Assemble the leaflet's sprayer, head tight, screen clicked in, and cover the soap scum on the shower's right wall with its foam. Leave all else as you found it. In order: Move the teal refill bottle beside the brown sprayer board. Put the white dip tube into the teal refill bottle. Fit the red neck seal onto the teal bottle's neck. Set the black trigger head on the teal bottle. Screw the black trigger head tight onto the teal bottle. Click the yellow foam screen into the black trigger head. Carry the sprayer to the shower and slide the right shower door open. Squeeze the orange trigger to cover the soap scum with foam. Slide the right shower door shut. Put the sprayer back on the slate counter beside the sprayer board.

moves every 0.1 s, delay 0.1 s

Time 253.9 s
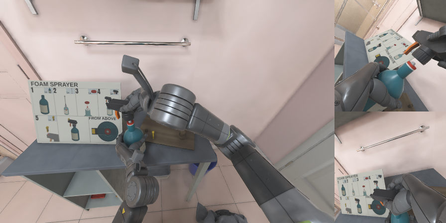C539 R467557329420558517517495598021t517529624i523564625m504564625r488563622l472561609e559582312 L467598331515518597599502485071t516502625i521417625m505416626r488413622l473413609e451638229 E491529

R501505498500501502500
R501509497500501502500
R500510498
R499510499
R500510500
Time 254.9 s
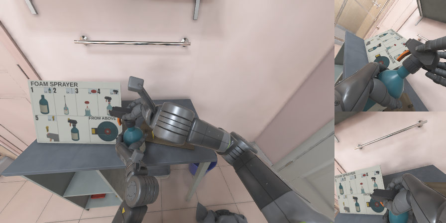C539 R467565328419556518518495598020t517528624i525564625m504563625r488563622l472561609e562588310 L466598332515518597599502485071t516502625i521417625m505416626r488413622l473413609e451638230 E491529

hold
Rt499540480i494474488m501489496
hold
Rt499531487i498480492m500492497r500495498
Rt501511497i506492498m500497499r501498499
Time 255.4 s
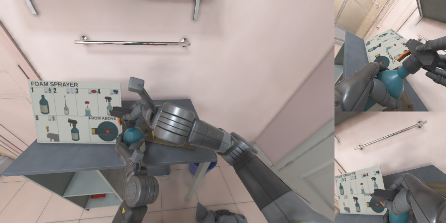C539 R467565329419556518518495598020t516528624i516563625m504563625r487562622l472561609e562588310 L466598332515518597599502485071t516502625i521417625m505416626r488413622l473413609e451638230 E491529

Rt502500500i508501501m500501500r501500500l500501500
Rt500499500i504501500m500502500r501502500l500502500
Rt499499500i502502500m500502500r500503500l500503500
Rt499499500i501502500m500503500r500503500l500503500
Rt498495500i501506500m500507501r500507500l500507500 Li500522497r499504500
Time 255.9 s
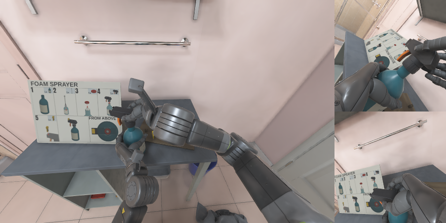C539 R467566328419556518518495598026t519525624i525566625m505565624r488564621l472563609e563588309 L466598331514518597599502485071t516502625i521417625m505416626r488413622l473413609e451638229 E491529

Rt497493500i499508500m499511501r500509500l500512500
Rt497496500i497506500r499507500
Ri497502500m500503500
Rt499501500i498500500m500499500
Ri499500500
Ri499500500
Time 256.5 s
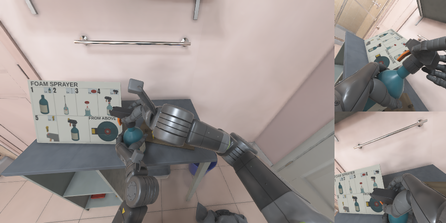C539 R467566328419556518518495598039t515520624i522573625m504574625r487574621l472575609e562589309 L466598331514518597599502485071t516502625i522417625m505416626r487413622l473413609e451638229 E491529

R500496500
R500491500
R499485500
R499482499
R499484499
R500489499
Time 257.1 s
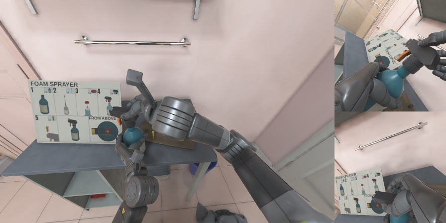C539 R467561329419556518518495598038t515520624i521573625m504573625r487574621l472575609e561585311 L466598331514518597599502485071t516502625i522417625m505416626r488413622l473413609e451638229 E491529

R500494500
hold
hold
hold
R496498496500499494500t500505500i500495500m500495500r500495500l500495500e496487504
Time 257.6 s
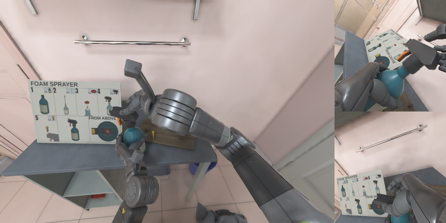C539 R467558329419556518518495598038t515520624i521573625m504573625r487574621l472575609e560583311 L466598331514518597599502485071t516502625i522417625m505416626r488413622l473413609e451638229 E491529

R492497493501497488500e493471508
R489496491502496483500t500505500i500495500m500495500r500495500l500495500e492459510
R488497491503496482500t500504500i500495500m500495500r500495500l500495500e491456509
R487496490503495481500t499504500i500495500m500499500r501500500l500495500e489453506
R487497489502495481500t499504500i500495500r501500500l500494500e487455503
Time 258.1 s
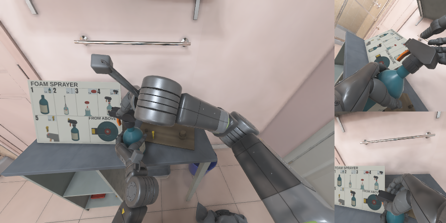C539 R464558326434574516511488599026t516527624i521566625m504569626r487569622l472568609e557569315 L466597331514518597599502485071t517502625i522417625m505416626r487413622l473413609e451638229 E491529

R486496488502495481500t500504500i500495500l500494500e484454500
R486497488502495481500t500504500i500495500r500498499l501494500e483456498
R486497488502495481500t500504500i500495500m500497499r500497499l501499500e481457495
R486498488502495481500t500504500i500494500r500497499e480458492
R486498489501495482500t500504500i500494500m500499499r501497499e479459489 Lt494464500i498523497r501505500
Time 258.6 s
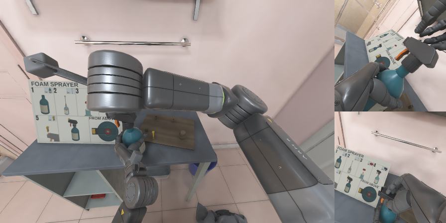C539 R459558321462591516498482598016t515533624i521558626m504570626r486578623l473561610e549546315 L466598331514518597599501485071t517501625i522416625m505416626r487413622l473413609e451639229 E491529

R487499490502495482500t500504500i500494500r501499499e479462487
R491502495502495481500t500504500i500495500e482467487
R494504498502495481500t500504500e484471486
R497508502502496482500t500504500e486474486
R498509503503496482500t500504500e485477486
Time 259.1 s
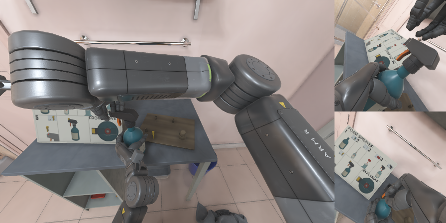C539 R455559318493598517484482597007t515539625i521551626m504569625r487575622l473562610e539527308 L466597331514518597599502485071t516502625i521417625m505416626r488413622l473413609e451638229 E491529

R498509504502496483500t500503499i500497499m500499500r500499500l500499500e487479486
R498509504502495485500t502517493i499490496m500495499r500498500e487483487
R496508510501495491500t504530485i498483492m501492499r500496499l500498499e493494494 L500503501499501499500e494501502
R494506517500494497500t503523490i498487494m501496500e499503502 L500503502499502499500e488500503
R495506527499492500500t503510495i499491496m500502501r500498500l500499500e507509508 L500504502499504500500e483500503
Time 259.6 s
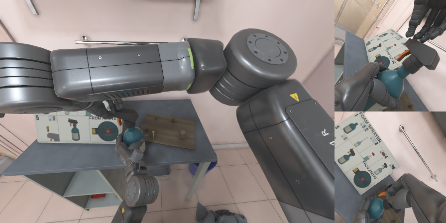C538 R454562322515596522472483594000t513547622i521551626m504560622r487572621l473560609e533518302 L466598332515519597599501484071t516502625i521417625m504416626r488413622l473413609e450639230 E491529

R499504533499490501500t503499500i500496499m500507503r500501501l500501500 L500504501499505500500e481500502
R514504536499488501500t503495501i500498499m500507503 L501504501499506500500e479500502
R530504535499487501500i500498499r500502501 L502504501500507500500e479499502
R540504525499487501500t502499500l500501500 L502504501500507500500e481500499
R541501512499487501500 L501504501500506500500e485499497
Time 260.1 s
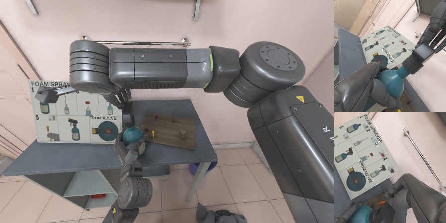C539 R461563337511597524454484587001t513542623i521549625m504566625r487570621l473561609e544522307 L467598332524519595597502476071t516502625i521416625m505415626r488412622l473413609e442638232 E491529

R540499496500486500500 L501504500499506499500e487499497
R536500483500487500500l500501500 L501504500499506499500
R526501470499487500500i500501500 L501504500499506500500
R514500462499487500500t501495501i501504501m500498500r500499500l500499500 L500504500499506500500
R502500461500487500500t501498501m500496500r500496500l500496500 L500504500499507499500
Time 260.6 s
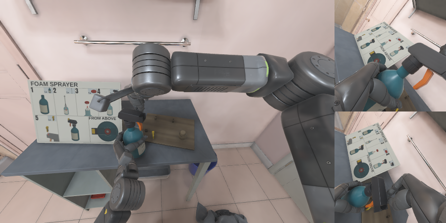C539 R477564331504597525435484574001t512542623i521548625m504567625r487570621l473562609e569525308 L467598332532519593594502467071t516502625i521416625m505415626r488412622l473413609e435637232 E491529

R491499464500487500500t502499501m500496500e500496498 L499504501499507499500
R478500472499487500500i500503501m500496501r500496500l500496500 L499504501499507499500
R468500481499487500500t502501500m500496500r500496500l500496500 L500504501499506500500
R465501489499487500500t502502500i500502500m500495500r500496500l500496500 L501504501499506500500
R466501497500487500500m500496500r500496500l500496500 L501504502499506499500
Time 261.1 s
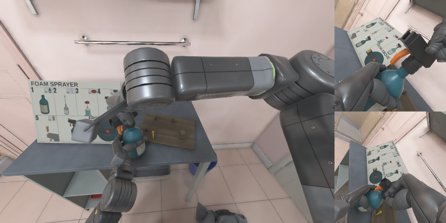C539 R468563316498597525419484557000t513540624i522550626m504559625r487564621l472556609e567525308 L467598332542519589590502457071t516502625i521416625m505415626r488413622l473413609e429637231 E491529

R468501509500487500500t501502500m500496500r500497501 L501504502499507499500
R469501521500487500500t502503500i500501500m500496500r500499502 L501504501499507500500
R481502536499487500500m500496500r500499502e493515506 L502504501500507500500t496464500r500504500
R496501545499488501500t502501500m500501500r500495501 L502504501500506499500
R512500545500488501500t502505499i500499500m500500499r500494500 L502504501499506499500
